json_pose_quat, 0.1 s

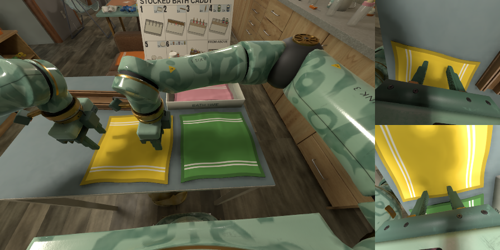R 380 69 49, -1 0 -100, 100 -6 -1, 46. L 394 260 50, 1 0 -100, 100 -5 1, 46. Base. Head -4 55. Camera 173 -5 411, 57 -4 -82, -7 -100 0
{"right": {"position": [0.380, 0.069, 0.049], "rotation": [0.002, -0.727, -0.687, 0.002], "gripper": 0.046}, "left": {"position": [0.394, 0.260, 0.050], "rotation": [0.004, 0.725, 0.689, 0.002], "gripper": 0.046}, "base": [0.000, 0.000, 0.000], "head": [-0.069, 0.958]}

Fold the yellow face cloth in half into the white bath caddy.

{"right": {"position": [0.381, 0.068, 0.042]}, "left": {"position": [0.395, 0.260, 0.042]}, "head": [-0.066, 0.958]}
